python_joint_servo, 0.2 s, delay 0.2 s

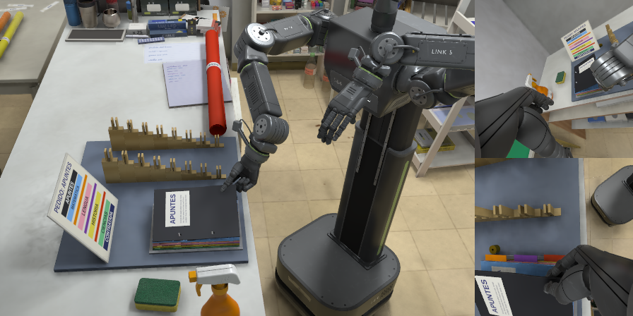R joints 101 -1 -114 71 -104 66 66, 640 51 83, 92 9 -38, -35 -25 -90, 0, tips 13 34 103, 20 42 105, 5 43 105, -8 36 47, -18 35 42. L joints -10 130 38 121 105 -64 55, 444 223 306, 0 0 -100, -100 0 0, 81, tips 13 10 103, 18 -89 104, 3 -90 105, -11 -90 102, -24 -88 86. Torso joints 803. Base. Camera 1166 801 990, -45 -60 -66, -80 59 1
right.servo_j([1.771, -0.024, -1.993, 1.245, -1.822, 1.161, 1.151])
right.gripper.move(0.000)
right.move_thumb(0.013, 0.034, 0.103)
right.move_index(0.020, 0.042, 0.105)
right.move_middle(0.005, 0.043, 0.105)
right.move_ring(-0.008, 0.036, 0.047)
right.move_little(-0.018, 0.035, 0.042)
left.servo_j([-0.182, 2.263, 0.669, 2.112, 1.839, -1.114, 0.963])
left.gripper.move(0.081)
left.move_thumb(0.013, 0.010, 0.103)
left.move_index(0.018, -0.089, 0.104)
left.move_middle(0.003, -0.090, 0.105)
left.move_ring(-0.011, -0.090, 0.102)
left.move_little(-0.024, -0.088, 0.086)
torso.move(0.803)
base.move(0.000, 0.000, 0.000)

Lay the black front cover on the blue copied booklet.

right.servo_j([1.763, -0.024, -1.999, 1.252, -1.832, 1.155, 1.164])
right.move_thumb(0.013, 0.031, 0.104)
right.move_index(0.020, 0.046, 0.106)
right.move_middle(0.005, 0.046, 0.105)
right.move_ring(-0.009, 0.036, 0.047)
